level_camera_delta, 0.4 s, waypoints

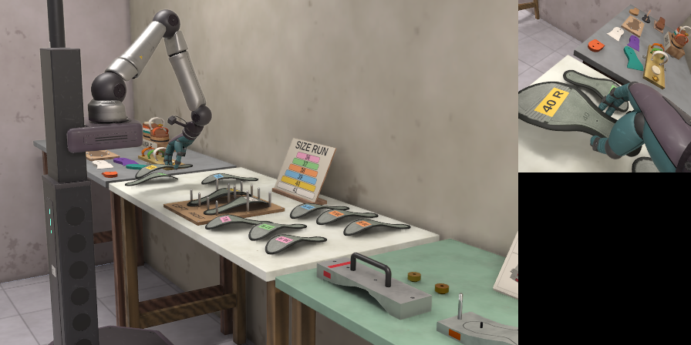R -331 513 2579, -21 97 -12, -56 -2 82, 42, tips 15 17 124, 24 75 125, 6 72 125, -10 42 56, -22 41 52. Base. Camera 601, 0 21 98, 100 0 0

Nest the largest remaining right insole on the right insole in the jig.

R537457437499559501485t502527494i499486497m499488496r500500500l501499501 B500500500
